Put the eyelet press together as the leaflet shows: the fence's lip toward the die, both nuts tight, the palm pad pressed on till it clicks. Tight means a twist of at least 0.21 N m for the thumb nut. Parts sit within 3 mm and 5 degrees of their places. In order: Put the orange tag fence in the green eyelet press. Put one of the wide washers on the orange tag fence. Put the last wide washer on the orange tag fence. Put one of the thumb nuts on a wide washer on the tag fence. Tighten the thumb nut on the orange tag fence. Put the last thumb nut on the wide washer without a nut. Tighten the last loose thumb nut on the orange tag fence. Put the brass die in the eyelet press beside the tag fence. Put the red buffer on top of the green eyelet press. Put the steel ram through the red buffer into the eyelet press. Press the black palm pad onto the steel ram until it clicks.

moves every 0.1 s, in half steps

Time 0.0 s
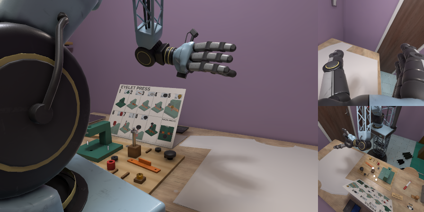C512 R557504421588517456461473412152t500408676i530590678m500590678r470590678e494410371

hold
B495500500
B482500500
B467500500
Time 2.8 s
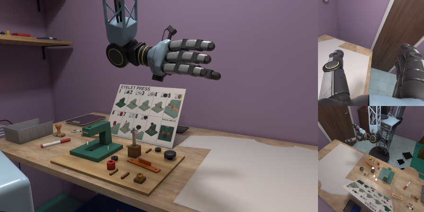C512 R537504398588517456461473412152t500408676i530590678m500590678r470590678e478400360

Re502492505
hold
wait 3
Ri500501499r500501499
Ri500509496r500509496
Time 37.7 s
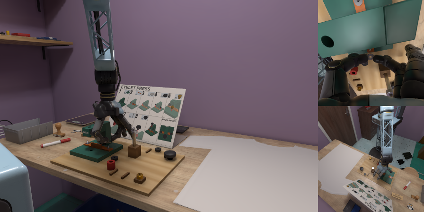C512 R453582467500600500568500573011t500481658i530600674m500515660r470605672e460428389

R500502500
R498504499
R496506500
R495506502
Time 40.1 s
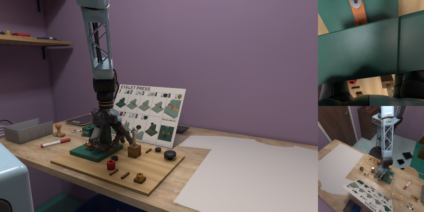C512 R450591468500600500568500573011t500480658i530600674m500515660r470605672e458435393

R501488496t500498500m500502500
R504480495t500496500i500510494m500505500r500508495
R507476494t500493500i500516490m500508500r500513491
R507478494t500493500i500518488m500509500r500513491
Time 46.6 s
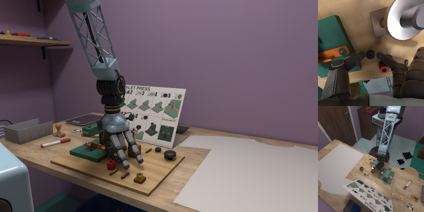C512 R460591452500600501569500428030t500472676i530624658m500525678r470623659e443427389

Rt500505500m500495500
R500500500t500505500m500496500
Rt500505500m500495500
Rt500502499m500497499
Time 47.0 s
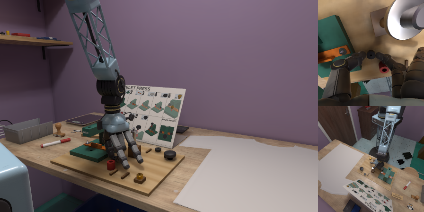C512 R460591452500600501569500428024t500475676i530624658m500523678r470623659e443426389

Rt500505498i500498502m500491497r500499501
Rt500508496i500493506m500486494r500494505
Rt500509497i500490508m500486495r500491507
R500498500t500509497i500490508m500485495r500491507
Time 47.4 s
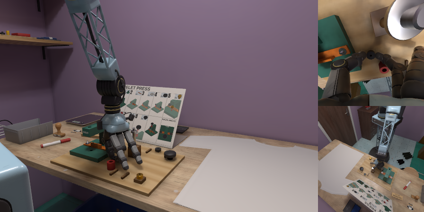C512 R460591452500600501569500428022t500476675i530616664m500521677r470616664e443427389

R500490500i500492506r500492506
R498478499498498499500i500492505r500492505
R497464501498490499500i500495503r500493505
R494452504500480500500i500495503m500486495r500494503
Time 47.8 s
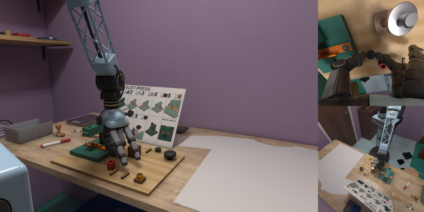C512 R460586452501600500573500431022t500476675i530608670m500521677r470608670e442424388

R489438513500468500500i500494504r500495503
R480424520500458500500i500493504r500498501
R468418529500450500500i500496502r500496502
R464416534498442499500
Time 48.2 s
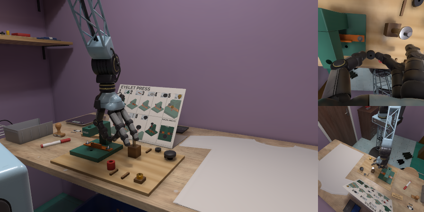C512 R455570457501600501591500458022t500476675i530601674m500521677r470603673e443415382

R460422538497438501500i500498501e514474480
R457432540499436502500i500497501r500496502e518482487
R457444540499436502500e514490492
R456454537500438500500t500509497i500497501r500497501e509498499
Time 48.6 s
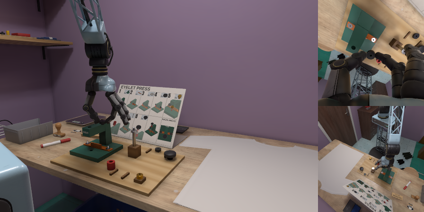C512 R446556465500600500600500505022t500476675i530598675m500521677r470599675e445411379

R456466537500438500500i500496502r500498501
R456474537500436500500
R457486535499436502500r500497501
R458498533499436502500
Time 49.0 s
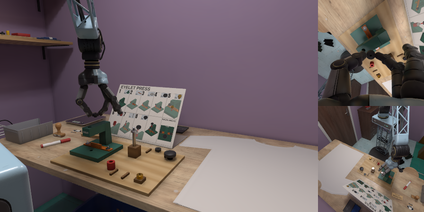C512 R437552473500600500587500550022t500476675i530595676m500521677r470596676e446413380

R458510531500438500500
R459522530500438500500
R460538528500436500500
R465552525500438500500
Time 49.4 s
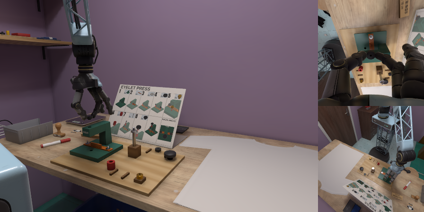C512 R428558479501600500554500584022t500476675i530595677m500521677r470594676e447421386

R471564519500444500500
R478570513501454503500
R486568508501466503500
R494558504502476501500
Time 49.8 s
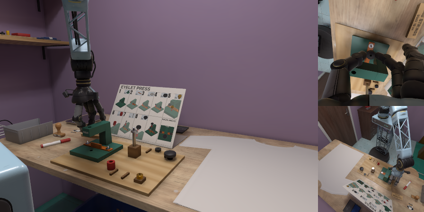C512 R424572482500600499526501597022t500476675i530595677m500521677r470594676e448433393

R497542501
R499528497
R501514498
hold
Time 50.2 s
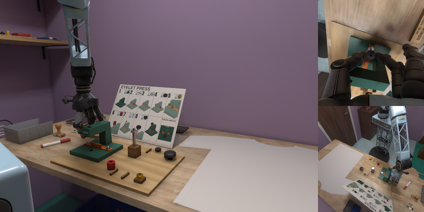C512 R424577482500600500523500597022t500476675i530595677m500521677r470594676e447437394

hold
hold
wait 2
R500502500500498500500
R500504500
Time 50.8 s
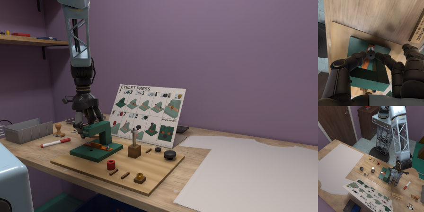C512 R424577482500600500522500597022t500476675i530595677m500521677r470594676e447437394

R500508500500500500500
R500510500
R501512498
R503510499
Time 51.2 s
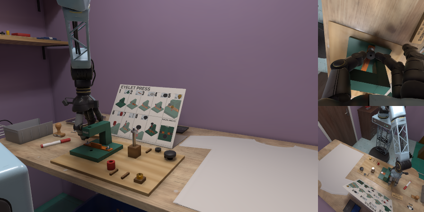C512 R424580482500600500523500597022t500476675i530595677m500521677r470594676e447439395

R501510498
R500510500
R500510500
R502510501
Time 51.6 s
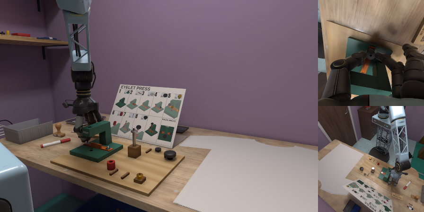C512 R424582482501600500523500597022t500476675i530595677m500521677r470594676e447440396

R500510500
R500510500
R500508500
R501506498
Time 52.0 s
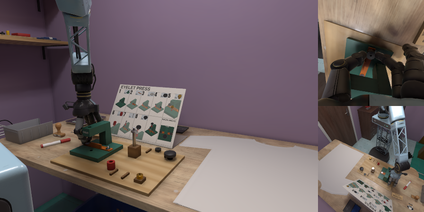C512 R424584483500600500523500597022t500476675i530595677m500521677r470594676e447442396

R501504498
hold
hold
R500500500
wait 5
Rt500505499m500493498
Rt500501500m500499500
Rt500499500m500501500
hold
Rt500499500m500501500
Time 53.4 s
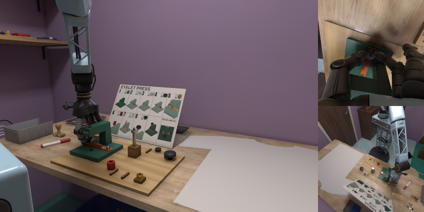C512 R424584483500600500523500597025t500474676i530595677m500523678r470594676e447442396

Rt500499500
Rt500498500m500502500
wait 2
Ri500512493m500501500r500513494
R500500500499502497500i500517491m500501500r500517491
R497500501496506492500t500499500i500523486m500501500r500517490
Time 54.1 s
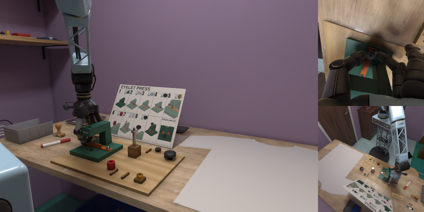C512 R424584483501600500523500597029t500472676i530604672m500525678r470604672e446442396

R490502503493512485500i500517488m500501500r500515490
R482504504488518474500i500511491r500514489
R480506508487524465500i500508494r500511491
R478506507487526461500
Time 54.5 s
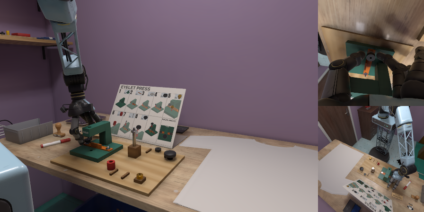C512 R422585483516598492536502593031t500471676i530621660m500526678r470619662e432449398

R483506506489522466500i500503497
R488504504493514474500
R495502502497508484500i500501499r500505496
hold
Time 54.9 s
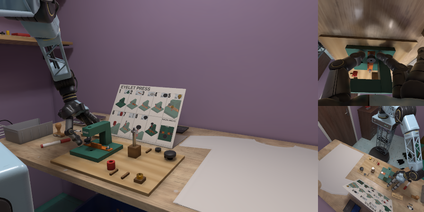C512 R419586484533593483547500588031t500471676i530624657m500526678r470620661e420462400

Rr500505496
R500498500r500502498
hold
Rr500501499
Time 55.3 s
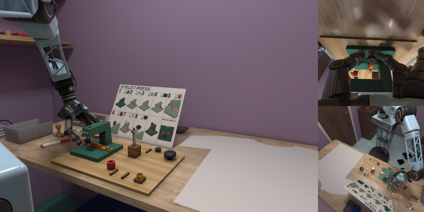C512 R419586484533593483547499588031t500471676i530624657m500526678r470623659e419462400

R500500496
R491498484r500503497
R486496474
R506494479
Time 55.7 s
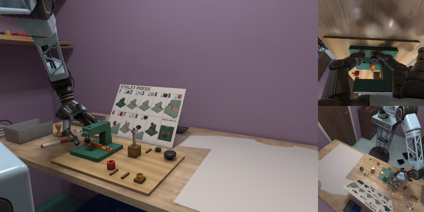C512 R417586482533593483547499588033t500471676i530624657m500528678r470623659e418459399

R533496487
R544500478
R540498468m500492499
R526498486m500490498
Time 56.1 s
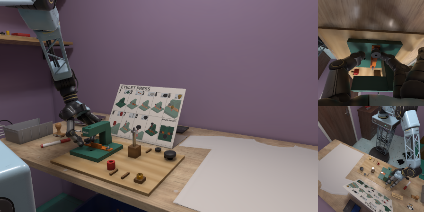C512 R424585478533593484547499588038t500471676i530624657m500533679r470622659e421453398

R521500518m500489498
R520502537498500499500m500492498
R518500537m500498500
R494498521m500502500
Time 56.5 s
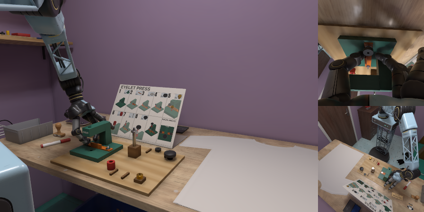C512 R428585483533593482547500588029t500470676i530624657m500523677r470622659e424459400

R470500512m500504501
R460500521t500504499
R464500527t500505499
R474500507t500506499
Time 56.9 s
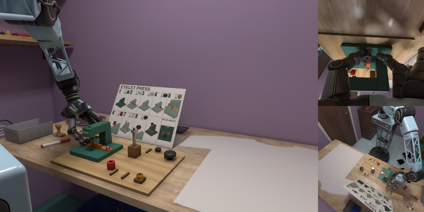C512 R421585487534593482547500588035t500468676i530624657m500526678r470622659e420465401

R478500479t500506499
R480498463t500503500
R484496462t500499500
R507498477
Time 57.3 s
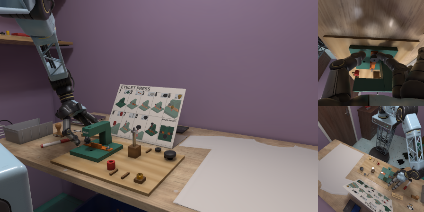C512 R417585482534593483547499588032t500473676i530624657m500529679r470622659e418459399

R531500486
R543500477m500494499
R537500469m500492498
R528500489m500489498
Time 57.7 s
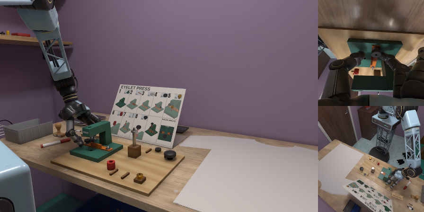C512 R424585478534593483547499588039t500471676i530624657m500533679r470622659e421453398

R522500517m500488497
R521502536m500491498
R518500537m500499500
R495500524m500503501
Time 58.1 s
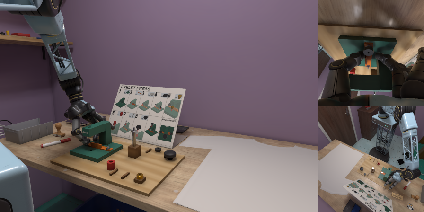C512 R428585483533593483547500588028t500470676i530624657m500522677r470622659e423459400

R472500513t500501500m500504501
R458500521
R464500527t500505499
R474500507t500506498
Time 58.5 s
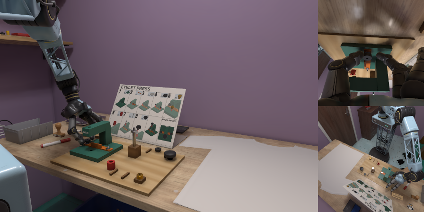C512 R422585487534593483547500588035t500467677i530624657m500526678r470622659e420465401

R478498479t500507498
R478498462t500504499e495462492
R482498461t500500501
R508500478
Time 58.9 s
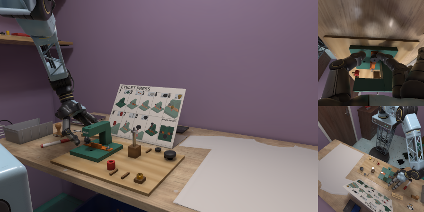C512 R417585482534593483547499588031t500473675i530624657m500528678r470622659e418459399

R533498487
R544500478t500499500
R540500468m500493499
R528500487m500490499
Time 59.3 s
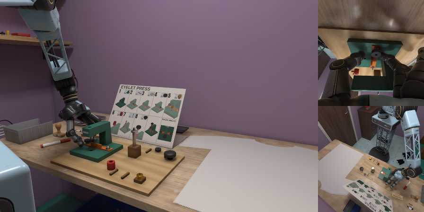C512 R424585478534593483547499588038t500472676i530624657m500533679r470622659e422453398

R521500518m500489498
R521502536m500491498
R518500537m500498499
R495498524m500502500
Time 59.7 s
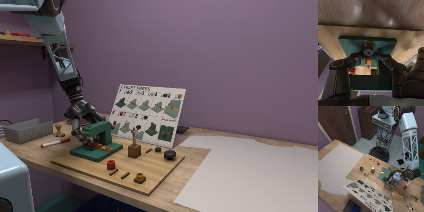C512 R428585483533593483547500588029t500470676i530624657m500523677r470622659e424459400

R470500512m500504501
R460500521t500504499
R464500527t500505499
R474500507
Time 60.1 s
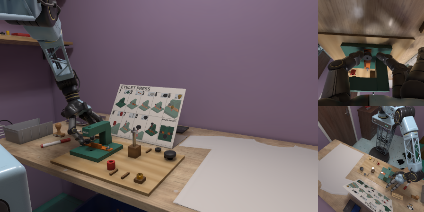C512 R422585487534593482547500588035t500468677i530624657m500526678r470622659e421465401

R479500482t500506498
R487498478t500503499
Rt500501500
Rt500499501
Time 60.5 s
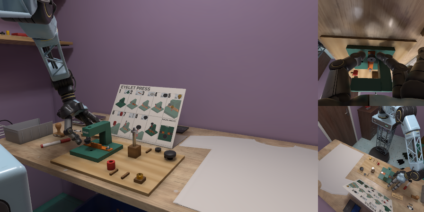C512 R419585485534593483547499588030t500472675i530624657m500526678r470622659e419462400

hold
R500498496t500499500
R492500482
R489504472
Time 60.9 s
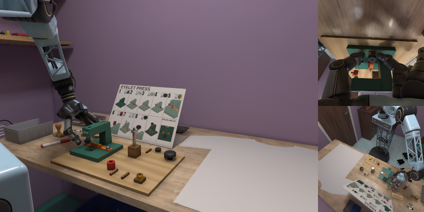C512 R418585483534593483547499588031t500471676i530624657m500526678r470622659e418461399

R508502478
R533500487
R544502480m500495499
R537502469m500493498
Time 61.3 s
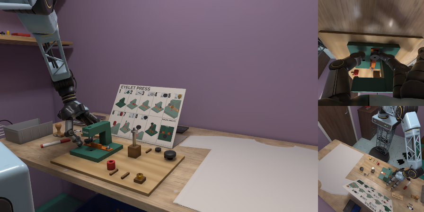C512 R422586480534593483546499589038t500471676i530624657m500533679r470622659e420456399

R526500486m500491498
R522498517m500490498
R520500537m500492498
R518500537m500499500
